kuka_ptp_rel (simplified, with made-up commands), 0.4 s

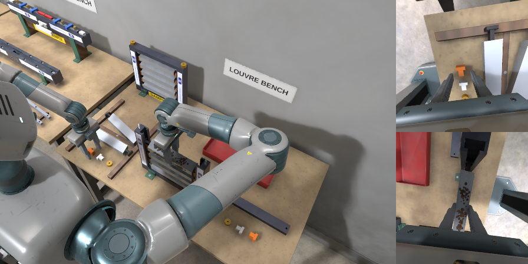R joints 89 23 -101 117 -96 81 5, 488 -47 955, 0 -1 -100, -100 0 0, 35. L joints 78 63 -121 125 -121 58 -18, 399 336 786, 0 -4 -100, 100 2 0, 54. Torso joints 774. Base. Camera 0 -437 1902, 54 31 -79, 53 -84 3

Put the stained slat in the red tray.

R: PTP_REL {A1 3.35, A2 0.33, A3 2.83, A4 0.80, A5 4.60, A6 2.30, A7 -0.14}
R: GRIP(0.0)
L: PTP_REL {A1 4.18, A2 2.13, A3 1.77, A4 3.39, A5 4.51, A6 3.95, A7 -1.61}
